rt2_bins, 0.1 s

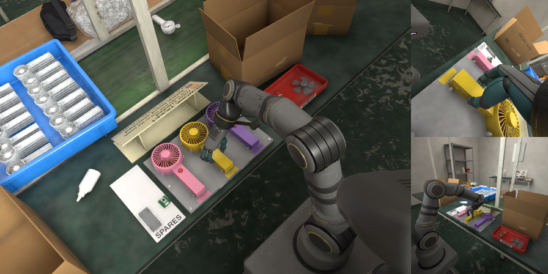R 430 39 37, 0 0 -100, 1 100 0, 29, tips 13 17 105, 17 59 105, 3 60 105. Base. Camera -3 350 922, 47 -31 -83, -66 -74 -10

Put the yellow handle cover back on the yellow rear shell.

0 128 128 128 128 128 128 145 128 127 128 128 128 128 128 128 128 128 128 128
